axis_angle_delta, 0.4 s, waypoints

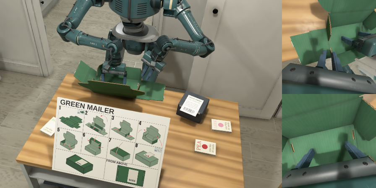R 480 -4 897, 25 1 -97, 6 -100 0, 99. L 446 154 966, 9 -34 -93, -36 -89 29, 18. Base. Camera 1521 287 1895, -71 -10 -70, -19 98 5

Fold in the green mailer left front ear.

right position: -0.1 0.0 -1.4; rotation: -0.73 0.68 0.06 0.8; gripper: 10.0
left position: 1.1 -1.1 2.4; rotation: 0.30 -0.25 -0.92 42.2; gripper: 7.6
base: 0.0 0.0 0.0
